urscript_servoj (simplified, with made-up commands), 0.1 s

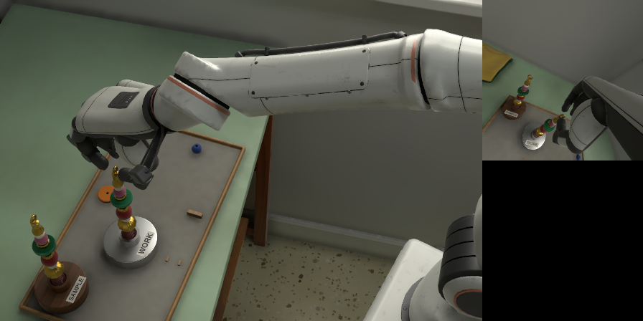R joints -14 -4 119 -25 30 19, 602 123 224, 7 2 -100, 100 2 7, 8, tips 25 46 154, 25 88 157, 9 62 104, -14 58 89, -31 57 81. Torso joints 464. Base. Camera 102 588 1144, 30 -51 -80, -86 -52 0
servoj([-0.2383, -0.0749, 2.0762, -0.4441, 0.5240, 0.3261])
rq_move(241)
set_thumb([0.025, 0.046, 0.154])
set_index([0.025, 0.088, 0.157])
set_middle([0.009, 0.062, 0.104])
set_ring([-0.014, 0.058, 0.089])
set_little([-0.031, 0.057, 0.081])
set_torso([0.464])
set_base([0.000, 0.000, 0.0000])

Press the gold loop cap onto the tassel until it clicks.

set_thumb([0.025, 0.045, 0.155])
set_middle([0.009, 0.062, 0.106])
set_ring([-0.014, 0.058, 0.093])
set_little([-0.031, 0.056, 0.084])
